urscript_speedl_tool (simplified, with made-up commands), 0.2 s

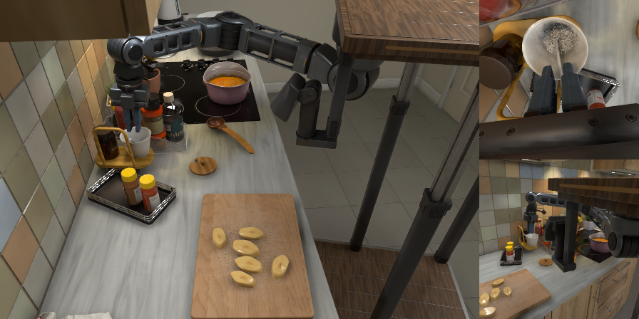R -301 549 854, -8 100 -6, 100 8 2, 13. Camera 1604, 0 62 79, 100 0 0

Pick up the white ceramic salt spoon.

speedl(in_tool([-0.002, 0.001, 0.071, 0.00, 0.00, 0.00]), a=5)
rq_move(219)
